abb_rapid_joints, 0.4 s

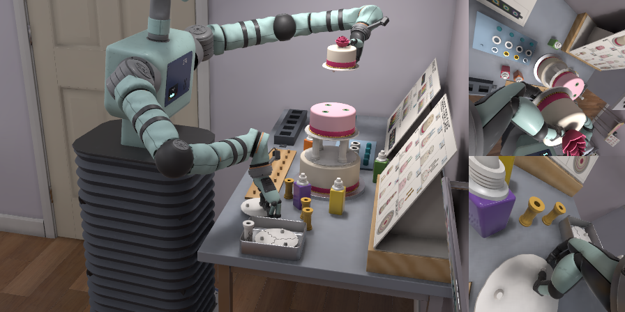R joints 55 53 -66 113 80 -113 150, 445 -196 9, -18 16 -97, 71 -66 -24, 10, tips 15 23 90, 15 54 92, 6 37 56. L joints 90 60 -65 41 -86 137 -142, 566 253 366, -27 -96 5, 1 5 100, 54, tips 13 -8 104, 18 -75 107, 4 -75 105. Torso joints 242. Base. Camera 838 -1638 813, -30 87 -39, 95 32 0
T_ROB_R: MoveAbsJ [55.3,53.2,-65.8,113.2,80.3,-113.0,150.1], vmax, fine, tool0;
T_ROB_R: g_MoveTo 10.3;
T_ROB_R: Set_thumb [15.0,22.6,90.3];
T_ROB_R: Set_index [14.6,54.3,91.6];
T_ROB_R: Set_middle [5.6,36.7,55.6];
T_ROB_L: MoveAbsJ [90.5,59.8,-65.3,41.5,-85.8,137.0,-142.0], vmax, fine, tool0;
T_ROB_L: g_MoveTo 54.3;
T_ROB_L: Set_thumb [12.5,-8.2,104.4];
T_ROB_L: Set_index [18.1,-75.3,106.7];
T_ROB_L: Set_middle [3.8,-75.1,105.4];
Set_torso [241.7];
Set_base [0.0,0.0,0.0];

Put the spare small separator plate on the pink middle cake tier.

T_ROB_R: MoveAbsJ [56.4,54.0,-65.5,114.4,82.4,-114.2,150.9], vmax, fine, tool0;
T_ROB_R: g_MoveTo 7.7;
T_ROB_R: Set_thumb [14.0,23.6,89.3];
T_ROB_R: Set_index [15.6,50.3,90.5];
T_ROB_R: Set_middle [5.6,36.8,55.8];
T_ROB_L: MoveAbsJ [90.4,59.9,-65.2,41.6,-85.7,136.9,-141.9], vmax, fine, tool0;
T_ROB_L: g_MoveTo 39.8;
T_ROB_L: Set_thumb [14.3,-35.1,99.4];
T_ROB_L: Set_index [17.8,-59.8,106.3];
T_ROB_L: Set_middle [4.2,-60.9,103.4];
